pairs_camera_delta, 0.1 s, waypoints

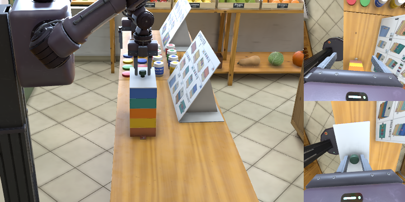R -36 -113 1563, -2 89 45, 100 0 5, 38. L -74 -244 1785, -1 89 45, 100 -1 4, 110. Base. Camera 840, 2 -89 -45

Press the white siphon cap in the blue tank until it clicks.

R: position x=+0 y=+0 z=+0 rotation rx=+0.1 ry=+0.0 rz=-0.2 grip=+5 | L: position x=+0 y=+0 z=+0 rotation rx=-0.1 ry=-0.6 rz=-0.2 | base forward=+0 left=+1 turn_left=+0.0
